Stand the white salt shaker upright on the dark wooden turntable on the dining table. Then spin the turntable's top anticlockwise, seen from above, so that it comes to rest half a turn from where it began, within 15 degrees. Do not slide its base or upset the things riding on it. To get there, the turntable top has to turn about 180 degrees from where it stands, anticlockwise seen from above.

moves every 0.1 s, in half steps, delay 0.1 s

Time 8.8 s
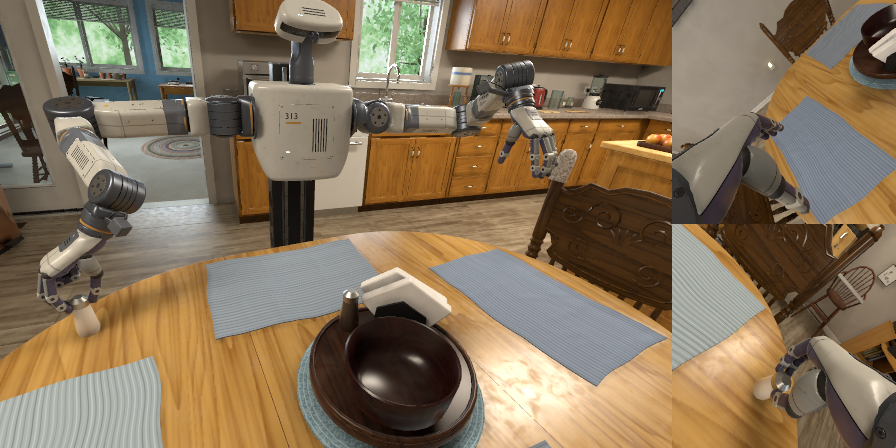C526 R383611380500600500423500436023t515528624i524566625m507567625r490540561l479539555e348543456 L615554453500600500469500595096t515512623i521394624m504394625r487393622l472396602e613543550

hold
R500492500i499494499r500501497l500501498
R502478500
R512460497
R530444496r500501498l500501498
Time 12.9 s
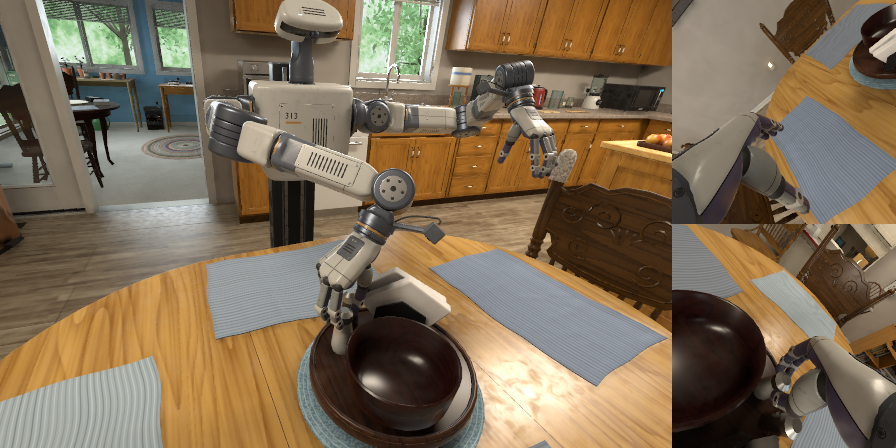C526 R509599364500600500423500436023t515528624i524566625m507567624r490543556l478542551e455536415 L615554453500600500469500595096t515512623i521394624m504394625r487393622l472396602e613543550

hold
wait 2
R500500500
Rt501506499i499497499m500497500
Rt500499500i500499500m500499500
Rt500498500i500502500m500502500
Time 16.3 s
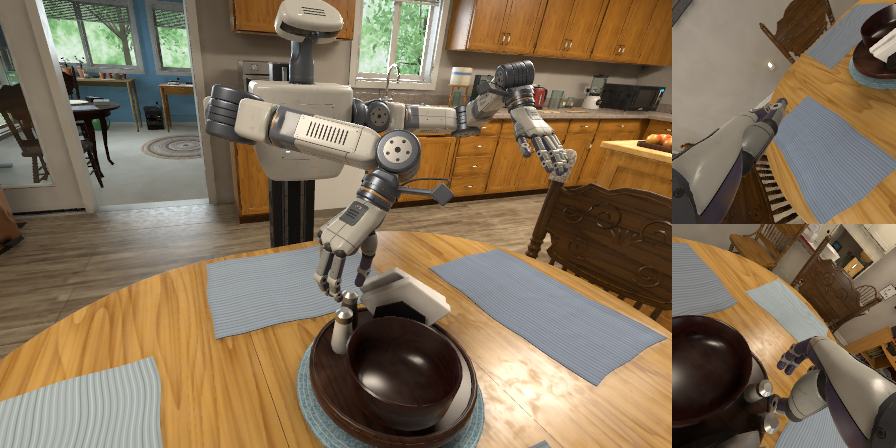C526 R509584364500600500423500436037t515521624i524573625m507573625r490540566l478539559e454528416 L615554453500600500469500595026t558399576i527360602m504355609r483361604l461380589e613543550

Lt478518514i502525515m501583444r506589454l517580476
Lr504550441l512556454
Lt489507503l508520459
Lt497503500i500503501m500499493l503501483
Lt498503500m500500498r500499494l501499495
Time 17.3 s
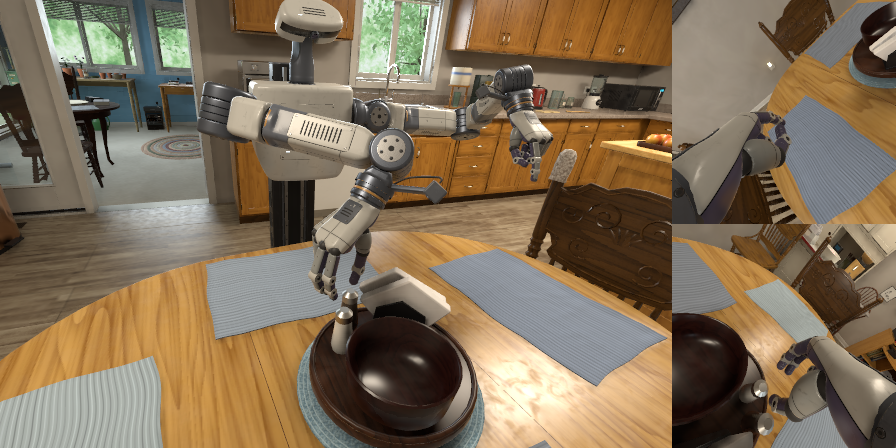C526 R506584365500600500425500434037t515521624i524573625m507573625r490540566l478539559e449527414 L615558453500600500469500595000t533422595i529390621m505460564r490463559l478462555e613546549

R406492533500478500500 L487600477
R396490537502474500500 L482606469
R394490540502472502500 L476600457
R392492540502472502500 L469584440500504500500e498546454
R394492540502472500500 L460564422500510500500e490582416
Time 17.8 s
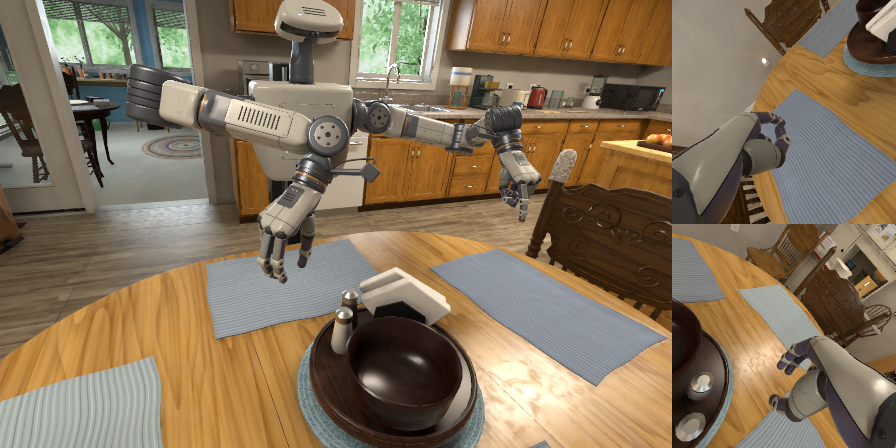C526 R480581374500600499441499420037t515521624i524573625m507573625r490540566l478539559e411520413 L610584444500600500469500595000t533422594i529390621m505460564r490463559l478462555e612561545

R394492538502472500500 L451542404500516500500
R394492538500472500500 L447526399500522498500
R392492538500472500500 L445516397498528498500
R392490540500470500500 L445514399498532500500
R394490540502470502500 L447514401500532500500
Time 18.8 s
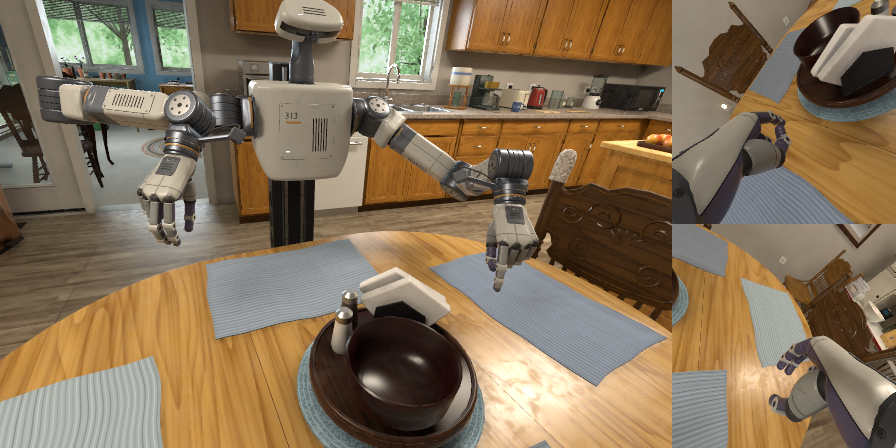C526 R429577392500600499483499401037t515521624i524573625m507573625r490540566l478539559e354531446 L586596397500600501513500599000t533422594i529390621m505460564r490463559l478462555e598580495

R445496519500484500500 L449516399498532498500
R465498512500490500500 L449518401498528498500
R478498507 L451528404500524500500
L456544416500518500500
R498500500 L469558438498510500500
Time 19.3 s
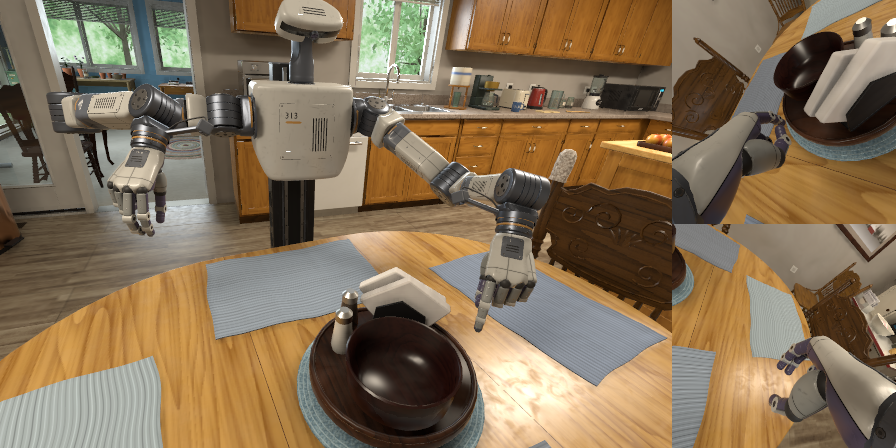C526 R416576396500600500495500400037t515521624i524573625m507573625r490540566l478539559e345539463 L573601371500600501538499592000t533422594i529390621m505460564r490463559l478462555e583574471

L482564463
L495556482498500500500
L500542494
L500530498
L500526500
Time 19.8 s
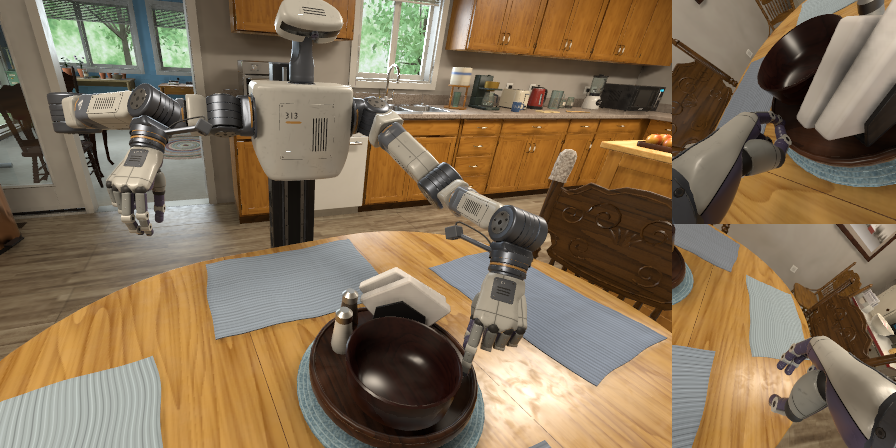C526 R416576396500600500495500400037t515521624i524573625m507573625r490540566l478539559e345539463 L568614362500600500543500590000t533422594i529390621m505460564r490463559l478462555e573573463

L500520500
hold
Li500502501
L502510502
Li500503502
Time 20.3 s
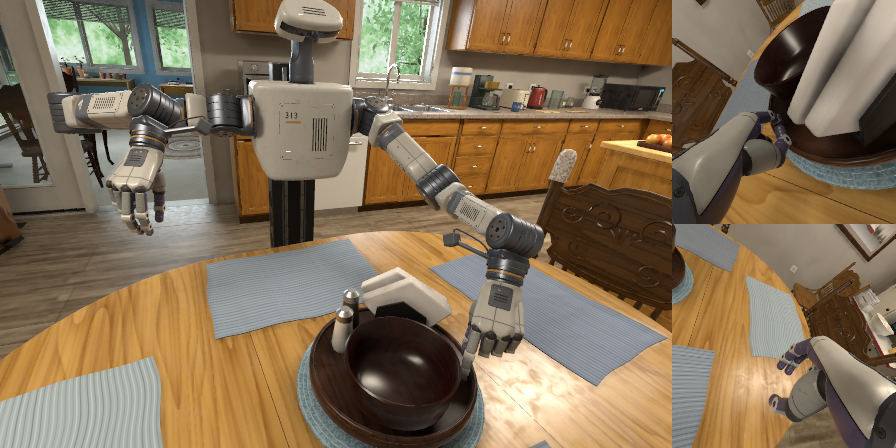C526 R415576396500600500495500400037t515521624i524573625m507573625r490540566l478539559e345539463 L568617361499600499542501591000t533422594i529387620m505460564r490463559l478462555e573575463

Li500504502
Li499506503
L500510506504498498500
L501510514504496498500
L503510526504492498500i500507502
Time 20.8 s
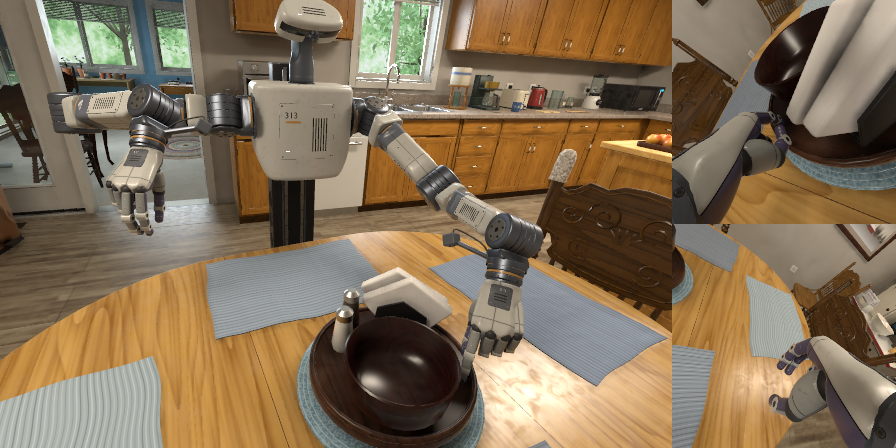C526 R415576396500600500495500400037t515521624i524573625m507573625r490540566l478539559e345539463 L568617362499600498542502591000t533422594i528387621m505460564r490463559l478462555e573575464

L502510536504488498500
L499512550504484498500i500507502
L493512560504480500500i500506502
L484512573506474500500
L472512584506470500500
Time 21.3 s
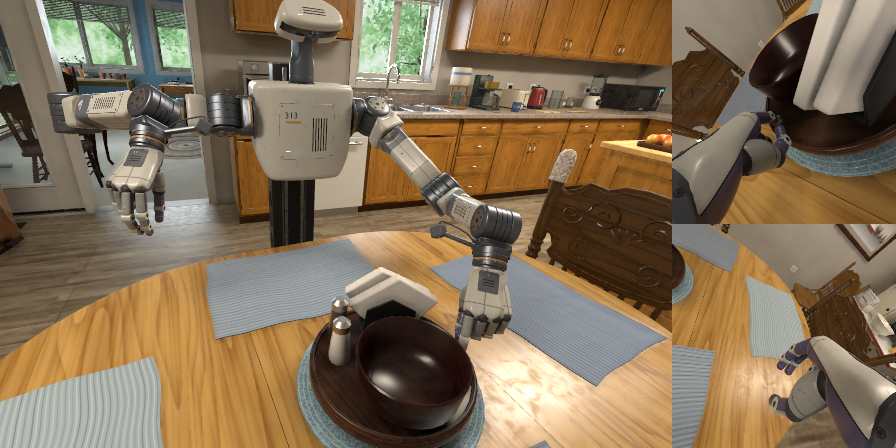C526 R415576396500600500495500400037t515521624i524573625m507573625r490540566l478539559e345539463 L567617373499600498529503596000t533422594i528390621m505460564r490463559l478462555e580583474

L455512590506466500500
L441512593506464500500
L424512586506462500500i501506502
L412512577506462500500e481536523
L401512561508462500500
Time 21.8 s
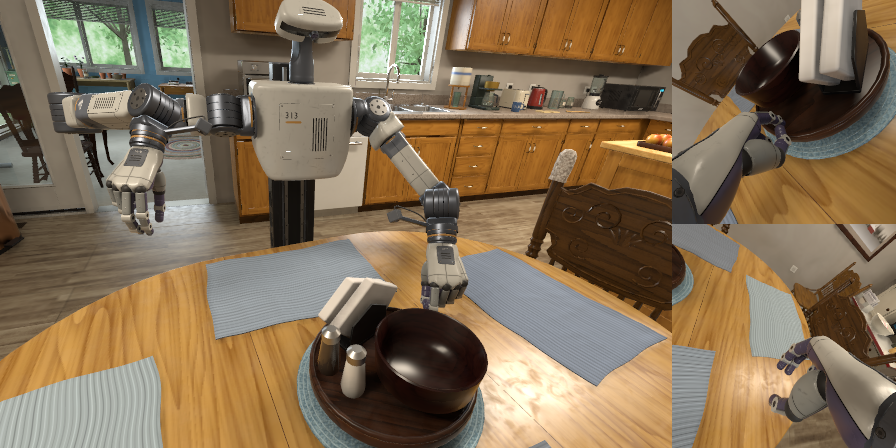C526 R415576397500600500495500400037t515521624i524573625m507573625r490540566l478539559e345539463 L551617395499600497496503600000t533422594i529391621m505460564r490463559l478462555e583597492

L396512547508462500500
L388512532508462500500i500504502
L385512518508462500500
L384512500508462500500
L385512484508460500500
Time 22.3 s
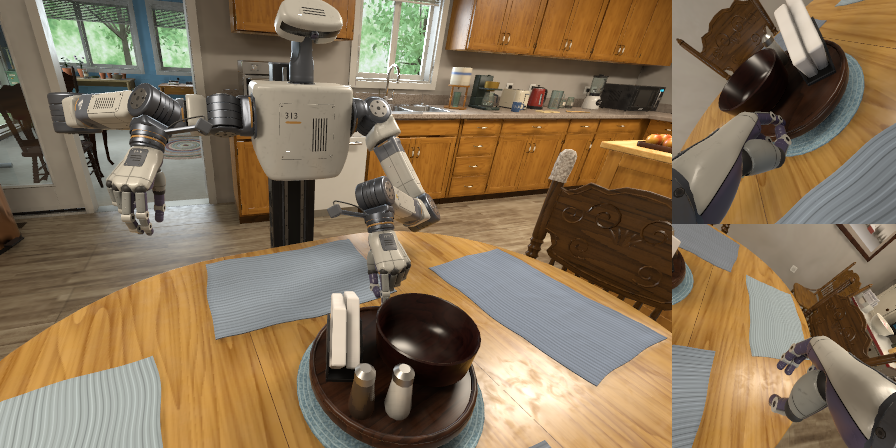C526 R415576397500600500495500400037t515521624i524573625m507573625r490540566l478539559e345539463 L527617402500600497467502594000t533422594i529390622m505460564r490463559l478462555e570603486

L390512466506462500500i500504501
L397512453506462500500e386476430
L407512445506464500500e406452425
L423512440506466500500i499506502e430432424
L441510441506472502500e446428431
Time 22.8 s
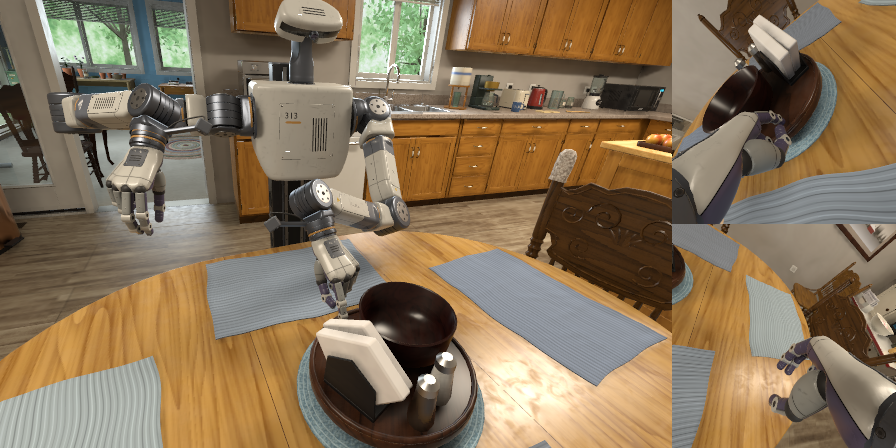C526 R415576396500600500495500400037t515521624i524573625m507573625r490540566l478539559e345539463 L501617391501600498438502579000t533422594i530388620m505460564r490463559l478462555e543600469

L455510444504476502500i498509503e453430442
L468510454504480504500e460440456
L478510463504484504500i499510504e466450468
L487510475504490504500i500510504e477466479
L491510482504494502500i500511504e483476487
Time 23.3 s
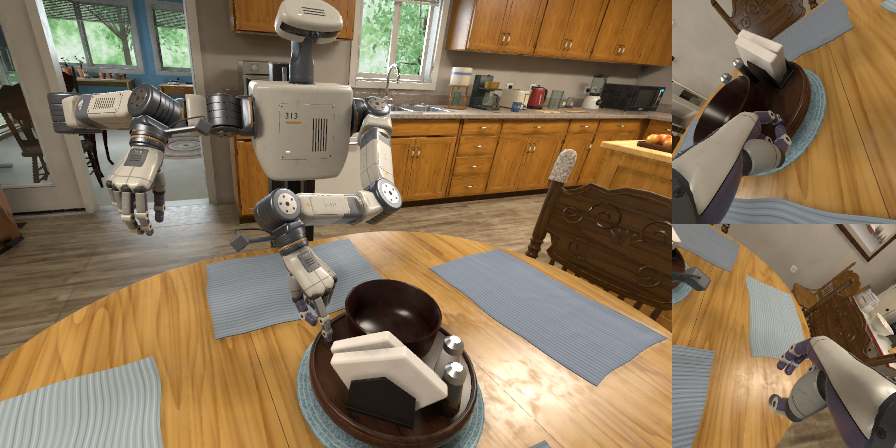C526 R415576397500600500495500400037t515521624i524573625m507573625r490540566l478539559e345539463 L492617379501600498425502566000t533422594i528387620m505460564r490463559l478462555e532584455

Li500511504e492488494
L498510498504498504500
Li500512504
hold
Li501511503
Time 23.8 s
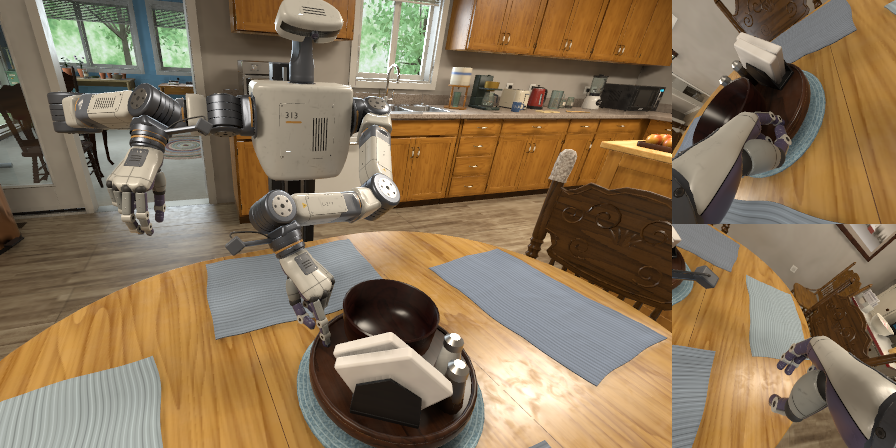C526 R416576397500600500495500400037t515521624i524573625m507573625r490540566l478539559e345539463 L491617377501600498423502564000t533422594i528389621m505460564r490463559l478462555e530580454

L498508502
L498502502i501512503e506492496
L498492502504504502500e512486491
L498484502502508500500e518484491
L492466506498516498500i499506501e527476489
L485444515494524496500i500495499e539462484
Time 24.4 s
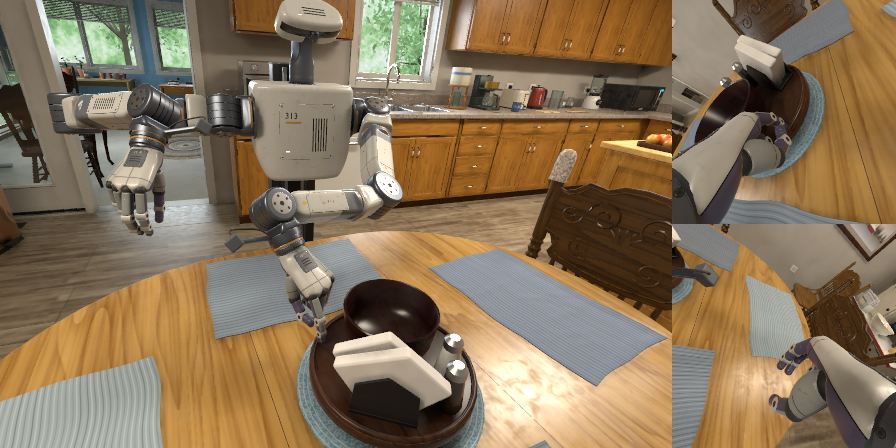C526 R415576396500600500495500400037t515521624i524573625m507573625r490540566l478539559e345539463 L491615378501600498425502566000t533422594i529400624m505460564r490463559l478462555e531578452

L469432530492530494500i500491498e541448482
L452436545492534492500i500490498e535438480
L445448551492534492500e527432481
L450464549492532492500e521434483
L462476538492528492500e515442487
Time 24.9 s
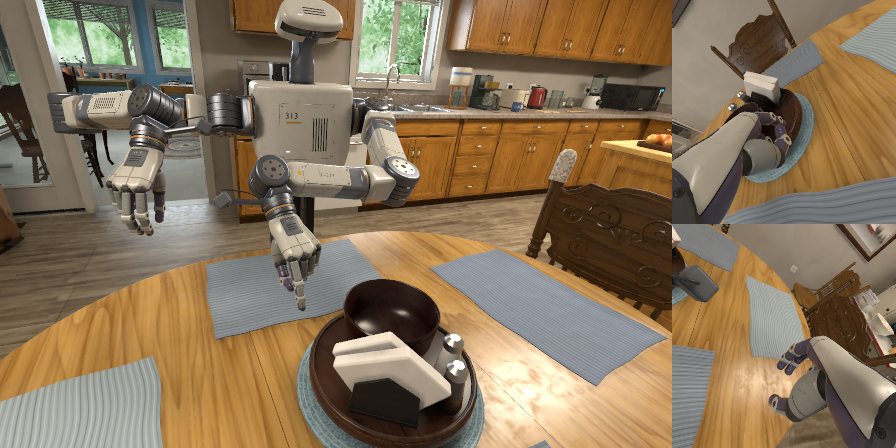C526 R416576396500600500495500400037t515521624i524573625m507573625r490540566l478539559e345539463 L482601385506599490444511582000t533422594i529391622m505460564r490463559l478462555e540565448

L473486525494520494500e508458492
L485492515498512498500e504476496
L494496506500506500500
hold
hold
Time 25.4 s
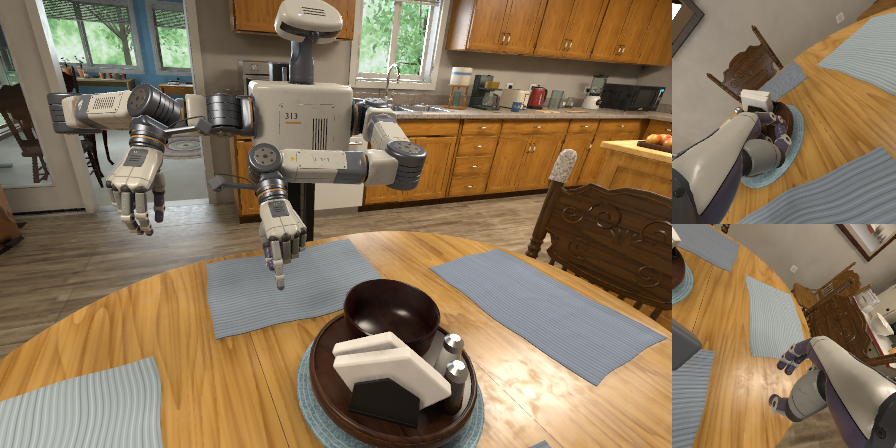C526 R415576396500600500495500400037t515521624i524573625m507573625r490540566l478539559e345539463 L476597391508598484459517589000t533422594i529390622m505460564r490463559l478462555e542556446

hold
hold
hold
hold
hold
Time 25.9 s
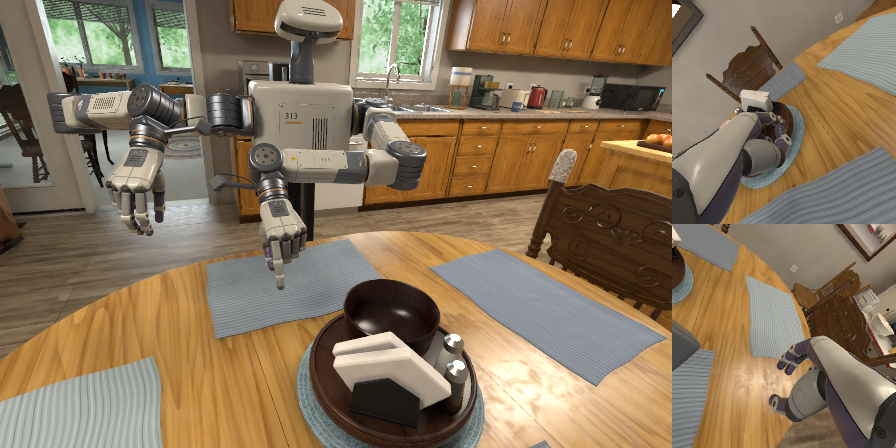C526 R415576396500600500495500400037t515521624i524573625m507573625r490540566l478539559e345539463 L476597391507599484459517589000t533422594i529390622m505460564r490463559l478462555e542556446

hold
hold
hold
hold
hold
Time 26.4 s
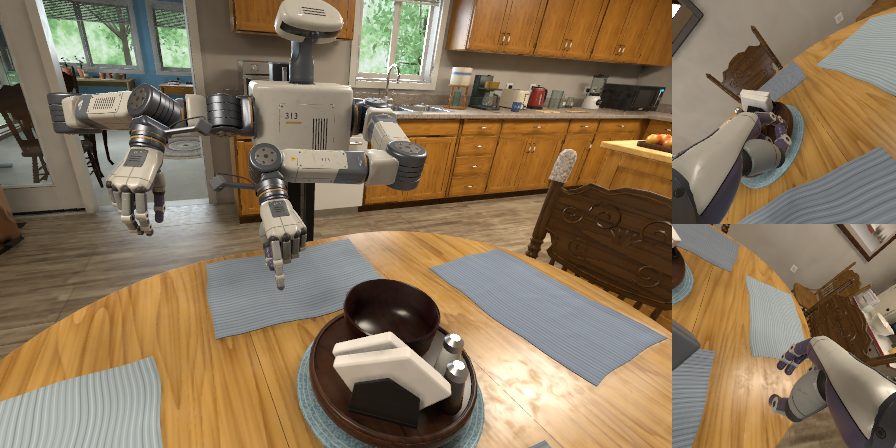C526 R415576396500600500495500400037t515521624i524573625m507573625r490540566l478539559e345539463 L476597391507599484459517589000t533422594i529390622m505460564r490463559l478462555e542556446

done
